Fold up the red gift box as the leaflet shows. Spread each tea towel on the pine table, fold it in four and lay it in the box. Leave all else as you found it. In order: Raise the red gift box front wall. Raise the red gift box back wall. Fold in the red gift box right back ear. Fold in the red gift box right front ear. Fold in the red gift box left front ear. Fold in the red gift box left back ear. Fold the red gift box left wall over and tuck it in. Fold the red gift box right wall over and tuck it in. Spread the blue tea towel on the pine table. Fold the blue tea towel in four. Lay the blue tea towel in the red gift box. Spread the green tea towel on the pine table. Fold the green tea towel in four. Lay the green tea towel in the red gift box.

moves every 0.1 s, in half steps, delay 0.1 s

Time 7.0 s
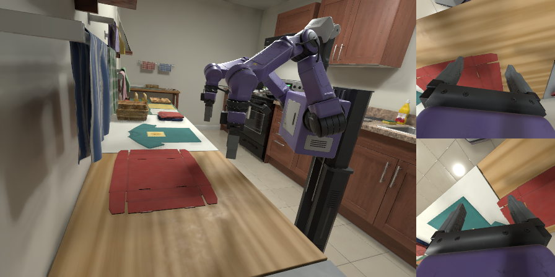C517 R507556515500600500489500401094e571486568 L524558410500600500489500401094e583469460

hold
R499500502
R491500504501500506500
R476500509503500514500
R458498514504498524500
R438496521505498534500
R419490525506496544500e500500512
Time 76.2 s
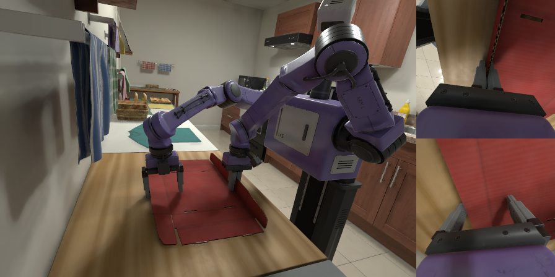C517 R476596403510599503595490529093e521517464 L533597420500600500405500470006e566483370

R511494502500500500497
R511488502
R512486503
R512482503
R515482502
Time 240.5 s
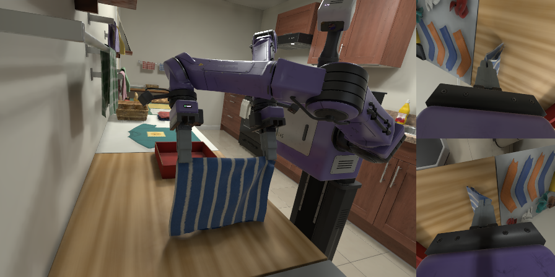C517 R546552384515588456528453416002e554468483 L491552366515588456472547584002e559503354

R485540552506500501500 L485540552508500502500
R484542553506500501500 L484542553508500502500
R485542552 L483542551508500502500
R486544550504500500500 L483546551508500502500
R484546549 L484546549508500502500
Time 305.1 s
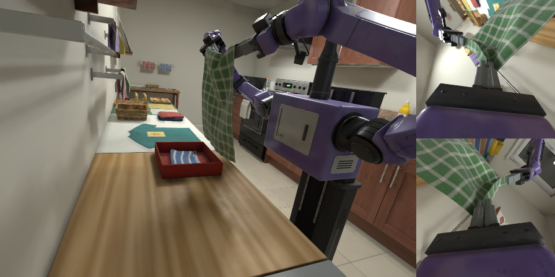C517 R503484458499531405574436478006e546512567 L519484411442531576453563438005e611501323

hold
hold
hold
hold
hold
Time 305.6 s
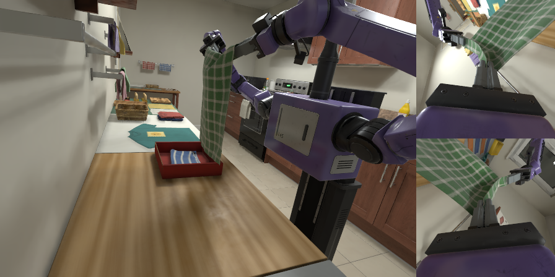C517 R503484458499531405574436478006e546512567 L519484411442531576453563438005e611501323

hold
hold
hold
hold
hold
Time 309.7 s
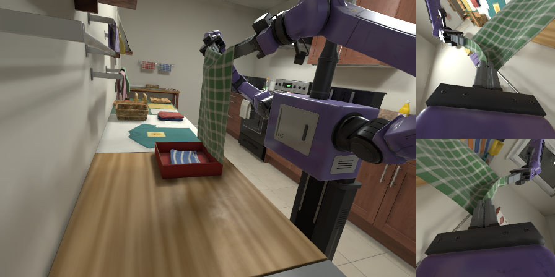C517 R503484458499531405574436478006e546512567 L519484411442531576453563438005e611501323

hold
hold
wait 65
R501500498 L502500497
R503500488 L503500488500498500500
R506500475498498499500 L507500474498498499500
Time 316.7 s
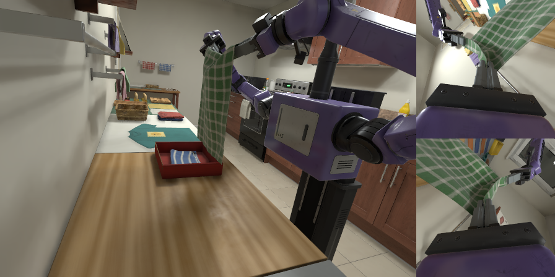C517 R503484457499531405574436478006e546512567 L519484411442531576453563438005e611501322

R508500456 L508500456497496498500
R508498441497496498500 L510500442495494497500
R507500427497496498500e475468473 L507500427493492496500
R505500419495496497500e470466465 L505502419491492495500
R502502417495496497500 L500502416491490495500
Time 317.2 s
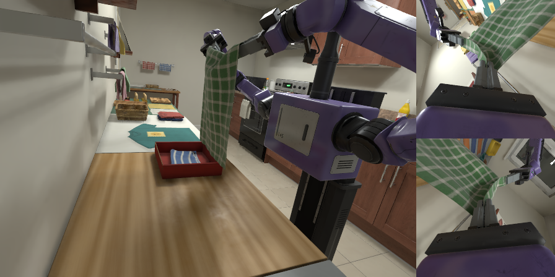C517 R504484445501530404574435481006e542506562 L521484399440534572457562434005e616505321

R498502416495496497500 L496504415491490495500
R492502418497496498500 L491502419491490495500
R487504422498498496500 L487502422491492495500
R482506423 L482504423491492495500
R475510423499500497500 L475508423494492494500
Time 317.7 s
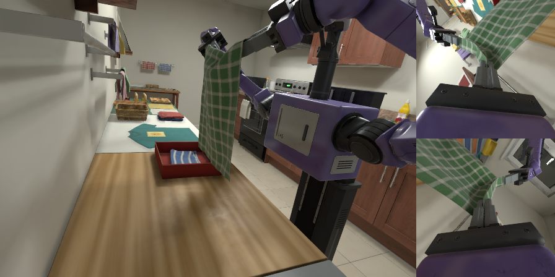C517 R503485429504528404573433484006e535498552 L519485382437541566463559428005e619508320

R467512423499500497500 L466510422494492494500
R458512423500500496500 L459514421494494494500
R453514424 L454516422494494494500
R449516426500500496500 L448518424494492494500
R445518429 L445518429494492494500
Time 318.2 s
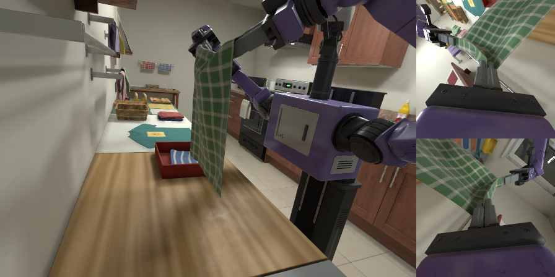C517 R495488413506528404571431484006e528493538 L511487366436546562469558425005e616507320

R443518432499502497500 L442520434494492494500
R441520440502502497500 L441520440494494494500
R439520443 L439520443494494494500e454488509
R437520450505504496500 L435520448495494492500e450490512
R433522452505504496500 L433522452497494493500
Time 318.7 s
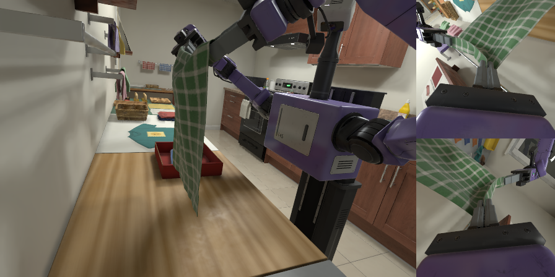C517 R483492400506530405569430482006e521493523 L498492354436551557475557421005e607504322

R431524453506506494500 L431522453498496492500
R430524454506506494500 L430526454498496492500
R427526458508506495500 L427526458498496492500
R426528459509506494500 L426530459500496493500
R426530464509506494500 L429532463500496493500
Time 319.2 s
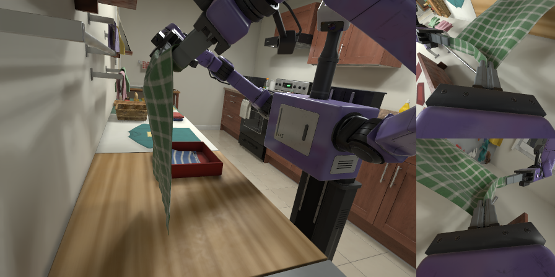C517 R468497390504534406566428477006e516496507 L484497344438556555480557420005e594501327

R429534466509508496500 L428534468500496493500
R437534473509508496500 L437532473
R445532478508506498500 L444530477500498496500
R457526485507506497500 L457526483500498496500
R468520487 L467520489
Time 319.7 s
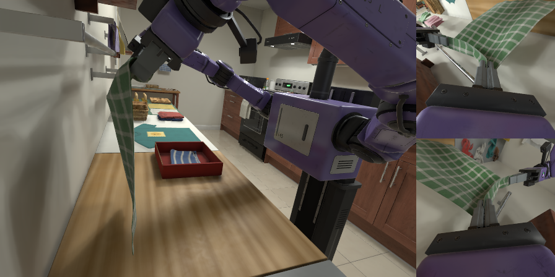C517 R455503385502540408562428470006e515501490 L471503338440558555484558420005e578502335

R481512493 L480512495501500498500
hold
hold
hold
L502500501
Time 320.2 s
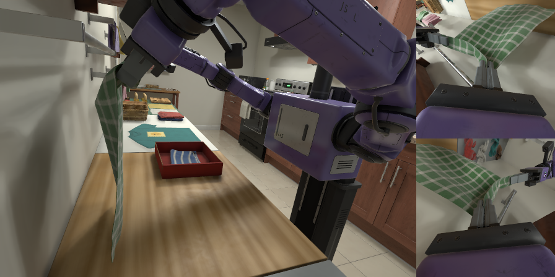C517 R453505384501541409562428468006e516503486 L469505338440558555484559421005e574503337

hold
hold
hold
hold
hold
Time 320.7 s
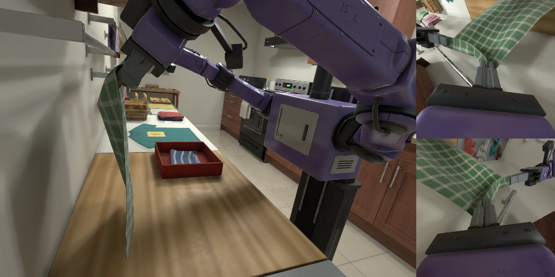C517 R453505384501541409562428468006e516503486 L469505338440558555484559421005e575503337

hold
hold
hold
hold
hold
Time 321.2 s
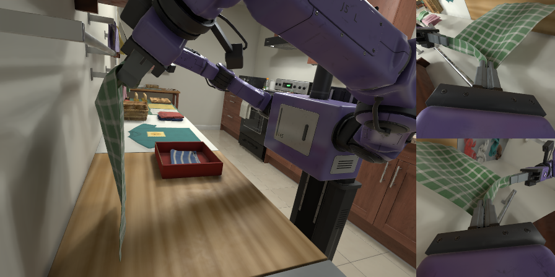C517 R453505384501541409562428468006e516503486 L469505338440558555484559421005e575503337

hold
hold
hold
hold
hold
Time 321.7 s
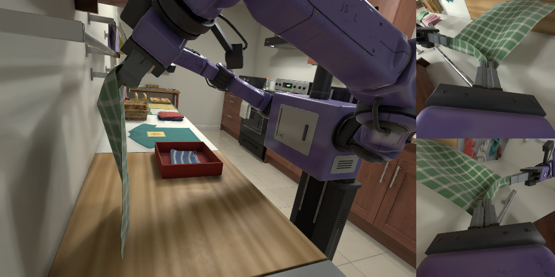C517 R453505384501541409562428468006e516503486 L469505338440558555484559421005e575503337

hold
hold
hold
hold
hold
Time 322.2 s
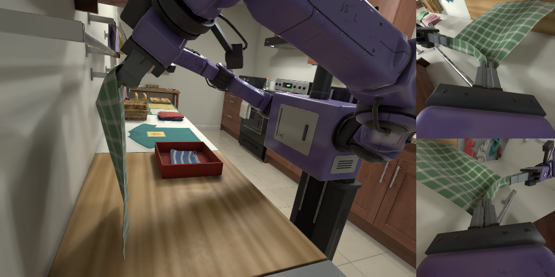C517 R453505384501541409562428468006e516503486 L469505338440558555484559421005e575503337

hold
hold
hold
hold
hold
hold
